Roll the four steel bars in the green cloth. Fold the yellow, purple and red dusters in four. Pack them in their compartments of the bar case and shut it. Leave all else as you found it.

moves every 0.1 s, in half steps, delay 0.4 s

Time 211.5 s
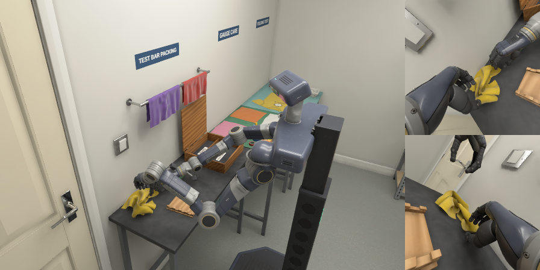C529 R446746550444579474428439466028t515525624i521568626m504569625r487569621l472571609e557691606 L440715512495600507557509418040t515480624i521426625m504426625r487425621l472423610e512715472

hold
hold
hold
R506498499
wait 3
R497500499
R489502497
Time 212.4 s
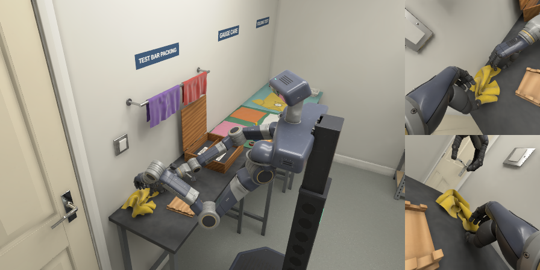C529 R445747549444579474428439467028t515525624i521568626m504569625r487569621l472571609e555691604 L440715512495600507557509418040t515480624i521426625m504426625r487425621l472423610e512715472

R485500495
R487498494
R489496493
R491496493
R492498495
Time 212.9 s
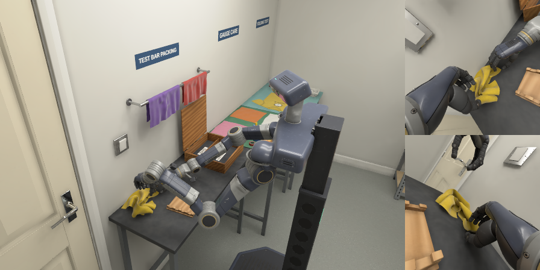C529 R444747549444579474428439467028t515525624i521568626m504569625r487569621l472571609e554690602 L440715512495600507557509418040t515480624i521426625m504426625r487425621l472423610e512715472

R495498496
R498496497
Rt500502500i500497499m500497500r500497500l500497500
R505500501t500506499i500494498m500498499r500493500l500493500
Rt500501500i500496499m500497500r500497500l500497500
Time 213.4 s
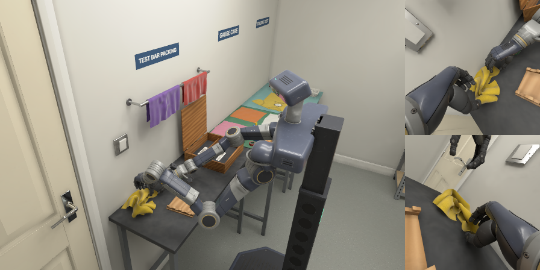C529 R440748547445579474428439467028t515525624i521568626m504569625r487569621l472571609e550688596 L440715512495600507557509418040t515480624i521426625m504426625r487425621l472423610e512715472

R508502502t500502501i500498501m500497501r500498500l501498500
R508502502t500501500i500501500m500501500r500498500l501498500
R508502502t501515496i500494498m500497499r500496500l500496500
R508500502t500504500i500495500m500495500r500495500l500495500
R508502502i500499501m500496500
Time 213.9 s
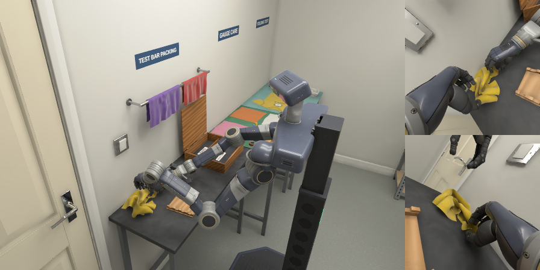C529 R440748547444579474428439466021t515529623i521564624m504566625r487564621l472566610e550688595 L440715512495600507557509418040t515480624i521426625m504426625r487425621l472423610e512715472

R508502502t499497502i500499501m500496500r500496500l500496500
R508502502t500501501i500496500m500495500r500497500
R508500502t500503500
R508500502i500499500m499500500r500497500l500497500
Rt501512496i500494498m500498499r500496500l500496500
